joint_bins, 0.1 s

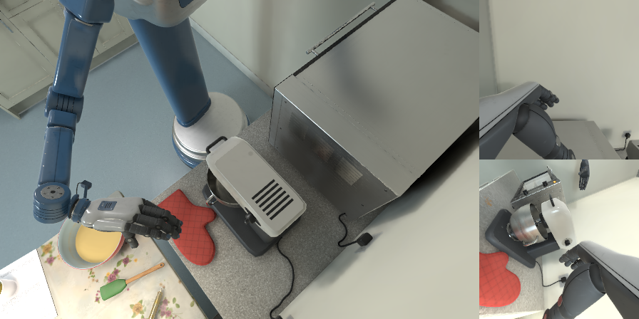R joints -16 41 44 99 96 -67 -90, 574 -697 1144, 64 -8 -76, 52 77 36, 136, tips 21 -16 175, 30 148 177, 6 149 178, -18 150 173, -40 147 146. L joints 56 18 -7 103 51 -88 42, 825 137 1547, 18 -71 -68, -97 0 -26, 136, tips 21 15 175, 30 -148 177, 6 -149 178, -18 -150 173, -40 -147 146. Torso joints 611. Camera 870 -598 1950, -28 28 -92, 78 62 -5

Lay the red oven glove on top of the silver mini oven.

131 129 119 123 124 127 111 255 128 128 128 128 128 128 128 128 128 128 128 128 128 128 128 128 128 128 128 128 128 128 255 128 128 128 128 128 128 128 128 128 128 128 128 128 128 128 128
